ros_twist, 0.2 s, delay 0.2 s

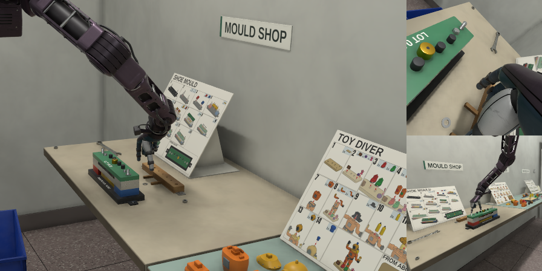R 378 -293 69, 1 0 -100, 25 97 0, 59, tips 13 -9 103, 13 87 104, 5 37 62, -8 34 56, -18 33 50. Base. Camera -592 -1534 594, 67 69 -27, 72 -69 4

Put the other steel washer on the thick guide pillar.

twist: {linear: {x: 0.000, y: 0.001, z: -0.015}, angular: {x: 0.00, y: 0.00, z: 0.00}}
gripper: {position: 0.029}
thumb: {thumb_x: 0.001, thumb_y: 0.029, thumb_z: -0.035}
index: {index_x: 0.005, index_y: -0.034, index_z: -0.010}
middle: {middle_x: 0.000, middle_y: 0.000, middle_z: 0.000}
ring: {ring_x: 0.000, ring_y: 0.000, ring_z: 0.000}
little: {little_x: 0.000, little_y: 0.000, little_z: 0.000}
cmd_vel: {linear: {x: 0.000, y: 0.000}, angular: {z: 0.00}}
